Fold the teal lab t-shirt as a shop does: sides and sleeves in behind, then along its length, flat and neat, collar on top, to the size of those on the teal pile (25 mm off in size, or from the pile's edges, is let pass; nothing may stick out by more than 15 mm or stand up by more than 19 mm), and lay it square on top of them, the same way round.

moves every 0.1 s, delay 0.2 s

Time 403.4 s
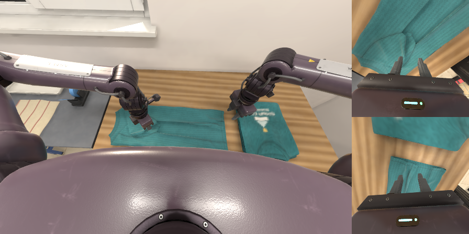C564 R573630318500600500525500403041e625539271 L469636307499600500558500419041e402539303

R494502504500490500500 L531500489500496500497e537492518
R494502504500490500500 L531499489500496500500e537493516
R494502504500491500500 L531499489500496500500e533499514
R494502503500491500500 L530501489500496500500e532504512
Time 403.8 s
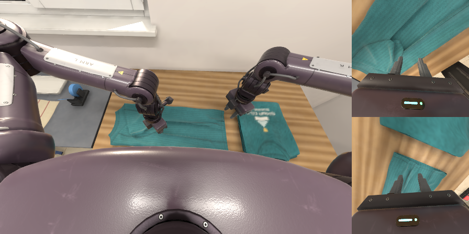C564 R571631320500600500539500408041e623539274 L483635302500600500563500422041e417537311

R494502504501491500500 L530501489500495500500e534505509
R494502504501490500500 L530500489500496499500
R494501504500490500500 L530499489501496499500
R494501505500491500500 L531499489500496500500
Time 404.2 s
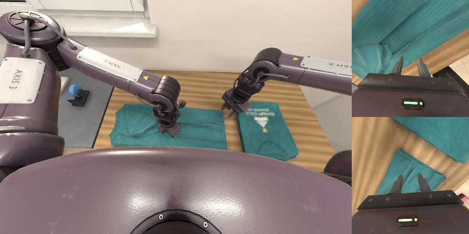C564 R568633322500600500552500415041e621539277 L497636297499600499568500427038e433539316

R494502504500491500497 L530500489500496500500
R494502503500491500497 L530500489500496500500
R493502503501491499500 L529500489500496499500e532495498
R494502503501491499500 L527499490500496499500e531488496
